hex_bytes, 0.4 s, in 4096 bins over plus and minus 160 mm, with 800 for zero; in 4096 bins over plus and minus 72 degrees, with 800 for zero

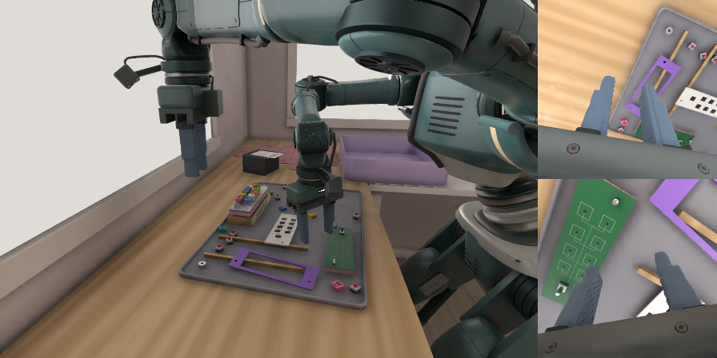R 102 323 571, 10 99 3, -87 10 -48, 54. L -114 135 448, 0 100 -1, 11 1 99, 26. Base. Camera 390, 0 33 94, 100 0 0

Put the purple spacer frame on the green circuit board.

8EEC0E80B868747470662800800800800800800C2E800800800
